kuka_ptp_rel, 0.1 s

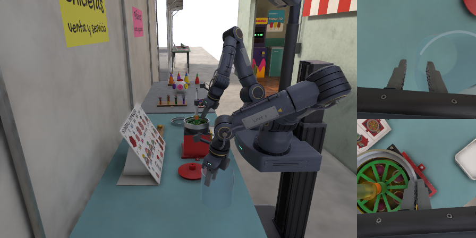R joints -14 20 26 133 -64 57 121, 346 -127 193, 36 -25 -90, -58 -81 -1, 3. L joints -91 -35 -108 115 -55 51 -26, 372 388 125, 17 -13 -98, -58 -81 1, 33. Torso joints 501. Base. Camera 484 1148 641, 0 -94 -34, -100 1 -2

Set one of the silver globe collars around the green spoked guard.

R: PTP_REL {A1 -0.03, A2 0.19, A3 -0.06, A4 -0.08, A5 -0.14, A6 -0.01, A7 0.11}
R: GRIP(0.0)
L: PTP_REL {A1 -0.21, A2 -0.10, A3 -0.19, A4 0.02, A5 -0.16, A6 -0.08, A7 0.18}
